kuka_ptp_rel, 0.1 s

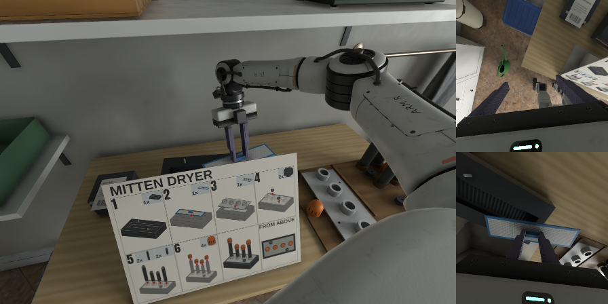R joints 95 36 -110 57 -70 94 24, 519 -326 129, -30 3 -95, -10 -99 0, 35. L joints 115 60 -96 117 108 -98 69, 381 259 276, 0 0 -100, 20 -98 0, 128. Torso joints 393. Base. Head -32 42. Camera 141 -44 569, 63 -39 -67, -53 -85 0

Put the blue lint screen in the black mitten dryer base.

R: PTP_REL {A1 -0.96, A2 -3.18, A3 0.67, A4 -3.03, A5 0.94, A6 -0.71, A7 4.60}
R: GRIP(24.9)
